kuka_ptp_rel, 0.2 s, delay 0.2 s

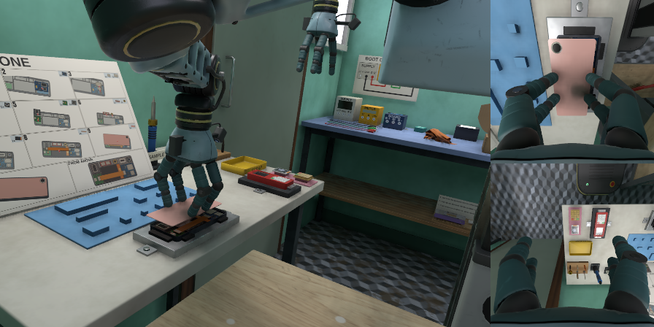R joints -9 126 16 130 122 -72 -47, 355 -270 1122, 0 0 -100, 0 100 0, 112, tips 19 -66 131, 19 66 131, -19 66 131, -19 -66 131. L joints 57 55 -86 117 -118 79 -115, 376 186 873, 1 0 -100, -100 0 -1, 38, tips 18 27 131, 19 -28 131, -19 -27 131, -19 27 131. Torso joints 775. Base. Camera -9 659 1119, 49 -83 -26, -84 -53 11

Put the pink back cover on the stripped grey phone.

R: PTP_REL {A1 0.08, A2 -0.03, A3 -0.03, A4 0.05, A5 -0.01, A6 -0.02, A7 0.02}
L: PTP_REL {A1 -0.01, A2 0.02, A3 0.00, A4 0.05, A5 -0.02, A6 0.00, A7 0.03}
L: GRIP(23.5)
